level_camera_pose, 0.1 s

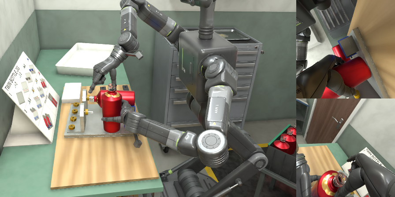R -160 538 1095, -15 98 -14, -74 -20 -64, 73, tips 15 -13 123, 16 105 124, 6 44 74, -10 40 66, -22 39 59. L -129 665 1111, -84 29 45, -48 -3 -88, 70, tips 15 1 125, 21 -84 126, 4 -84 126, -13 -84 122, -28 -89 108. Base. Camera 762, 2 46 89, 100 -5 0
R460635524485598486426480436073t500500500i500500500m500500500r500500500l500500500 L468666528416529545452497412070t500500500i500500500m500500500r500500500l500500500 B500500500

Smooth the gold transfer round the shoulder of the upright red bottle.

R460633524485598486426479436071t501501501l500500499 L468666528416530545452496413055t499460497i500522497m501512498r500507500l500501500
